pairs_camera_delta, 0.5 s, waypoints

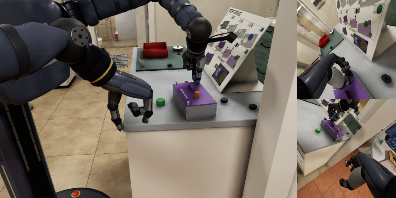R -34 49 528, 4 89 45, 90 -23 36, 27, tips 15 17 124, 15 75 125, 6 43 74, -10 41 66, -21 39 59. L 180 -75 880, 4 89 45, -9 45 -89, 24, tips 15 -26 124, 25 -65 126, 5 -66 125, -10 -42 56, -22 -41 51. Base. Camera 1286, -4 -89 -45

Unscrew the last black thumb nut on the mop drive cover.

R: position x=+0 y=-1 z=+0 rotation rx=-0.1 ry=+0.0 rz=+0.0 grip=-1 thumb thumb_x=+0 thumb_y=+0 thumb_z=+0 index index_x=+0 index_y=+0 index_z=+0 middle middle_x=+0 middle_y=+0 middle_z=+0 little little_x=+0 little_y=-1 little_z=-1 | L: position x=-2 y=-1 z=+0 rotation rx=+2.6 ry=+56.1 rz=+28.0 grip=+8 thumb thumb_x=+0 thumb_y=+3 thumb_z=+0 index index_x=-1 index_y=-5 index_z=+0 middle middle_x=+1 middle_y=-5 middle_z=+0 ring ring_x=+0 ring_y=+2 ring_z=+8 little little_x=+1 little_y=+2 little_z=+6 | base forward=+0 left=+0 turn_left=+0.0
